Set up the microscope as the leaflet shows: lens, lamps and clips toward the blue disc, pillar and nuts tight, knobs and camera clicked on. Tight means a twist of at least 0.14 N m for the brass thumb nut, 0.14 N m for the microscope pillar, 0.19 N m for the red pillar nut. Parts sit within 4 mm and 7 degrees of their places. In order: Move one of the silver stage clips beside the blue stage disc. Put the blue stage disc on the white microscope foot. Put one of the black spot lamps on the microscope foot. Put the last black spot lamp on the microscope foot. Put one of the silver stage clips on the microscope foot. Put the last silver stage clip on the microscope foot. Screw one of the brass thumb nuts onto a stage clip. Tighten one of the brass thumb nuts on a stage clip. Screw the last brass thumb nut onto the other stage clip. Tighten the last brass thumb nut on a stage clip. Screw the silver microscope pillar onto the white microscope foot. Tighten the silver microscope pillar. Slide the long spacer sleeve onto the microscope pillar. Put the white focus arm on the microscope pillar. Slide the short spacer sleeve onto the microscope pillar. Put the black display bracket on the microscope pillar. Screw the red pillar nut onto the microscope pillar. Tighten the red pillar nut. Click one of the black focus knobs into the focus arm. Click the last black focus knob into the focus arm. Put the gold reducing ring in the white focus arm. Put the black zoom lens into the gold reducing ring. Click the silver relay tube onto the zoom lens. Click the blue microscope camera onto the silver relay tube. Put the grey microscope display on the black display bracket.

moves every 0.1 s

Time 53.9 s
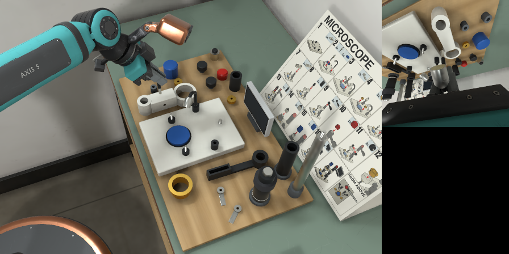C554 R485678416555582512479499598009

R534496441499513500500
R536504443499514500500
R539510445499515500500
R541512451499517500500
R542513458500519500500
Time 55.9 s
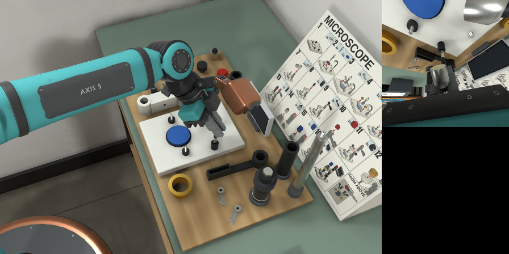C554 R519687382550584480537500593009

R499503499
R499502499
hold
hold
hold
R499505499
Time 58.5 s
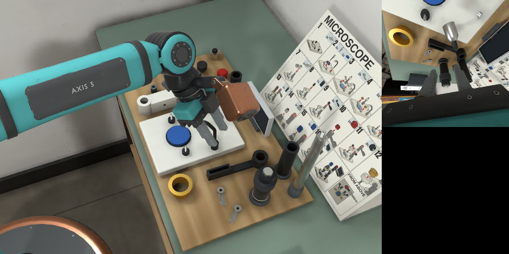C554 R517678370544585472554500584040

R516532450501513501500
R517534450501513500500
R516535450500512500500
R516535454500512501500
R513535459500511501500
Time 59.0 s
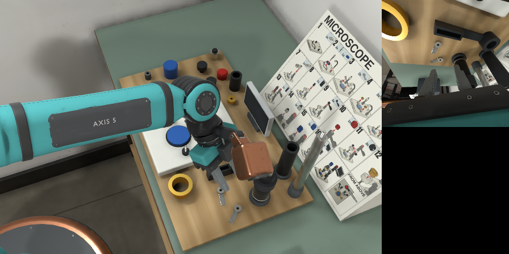C554 R525693350536587466569500573040

R510531470500509500500
R505525482500506500500
R501517492
hold
hold
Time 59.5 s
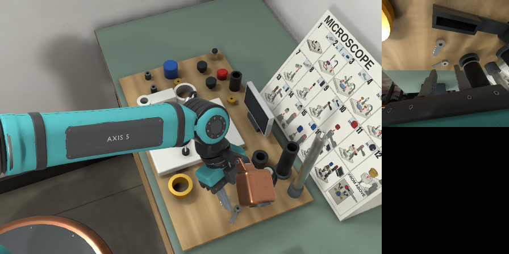C554 R527702344534587463574500568040

hold
hold
R503506497500501500488
R505513494500502500500
R506517493
R505514493
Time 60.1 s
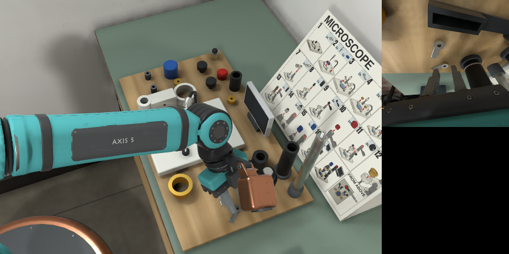C554 R528705343533587463575500567028

R503508496
hold
hold
R499499499
R499499499500500500473
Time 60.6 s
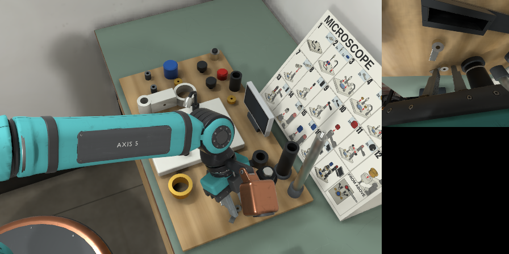C554 R529708341533587463575500566028

hold
hold
hold
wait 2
R495489502
R490478506
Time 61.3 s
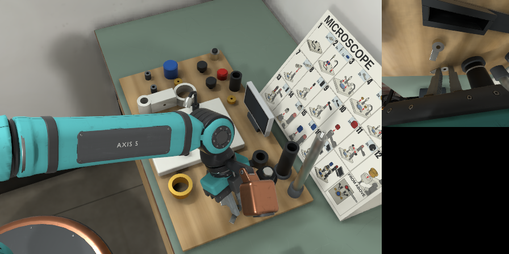C554 R529708341533587463575500566016

R480465515500498499500
R471459523500495500500
R464460532500490500500
R461466537501485500500
R463476539501481500500
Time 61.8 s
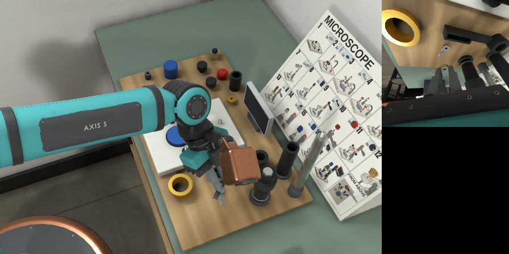C554 R517693352537586466568500574016

R465484538501479501500
R469491536501478501500
R472496535501477500500
R474500534501477500500
R475503535501477500500
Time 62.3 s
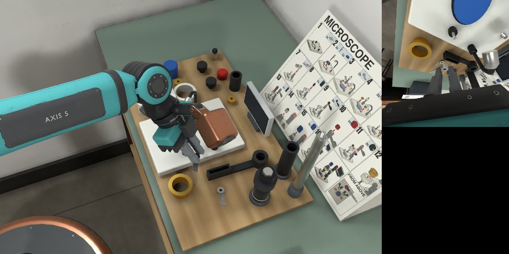C554 R504689367546586479541500591016

R475504538501477500500
R475504542501477500500
R475505549501478500500
R476507555501480501500
R480507558500484501500
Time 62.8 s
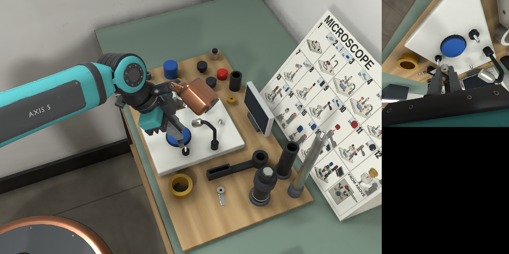C554 R495690384550586494512500599016

R485507555500488501500
R491505544
R495504531501497500500
R498501517
hold
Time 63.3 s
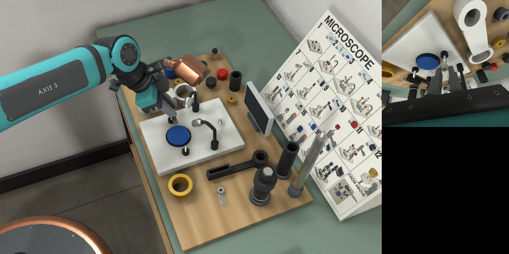C554 R490693404550587500499500600016

R499499501
hold
hold
R499501499
R499503498500501500500
R499504498
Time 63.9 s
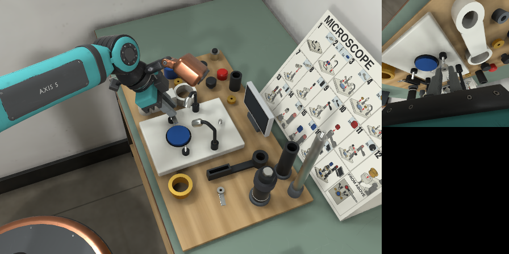C554 R489694405550587500499500600016

R500503499
R500503499
R499504499
R499503499
hold
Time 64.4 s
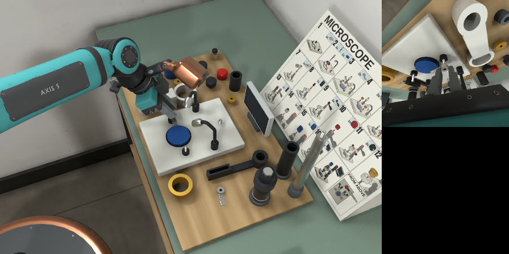C554 R489696404550587500500500600016

hold
hold
R499505499
R499511499
R499513499
R499511499
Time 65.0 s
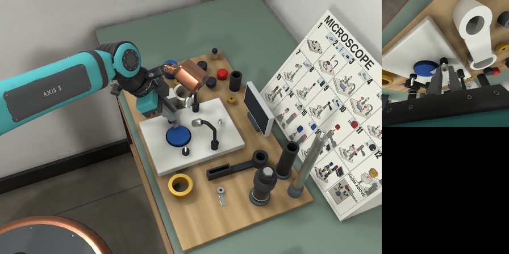C554 R489699404550587500499500600016

hold
R500502499501500500500
hold
hold
hold
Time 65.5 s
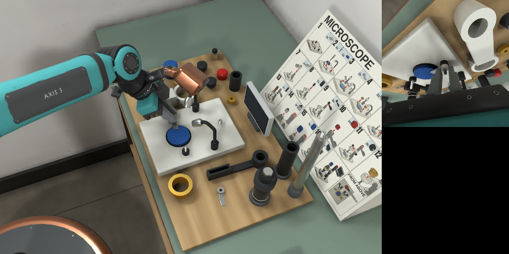C554 R489700404550587501499500600016

R500500500500500500511
hold
hold
R499499499
R497494496500502500512
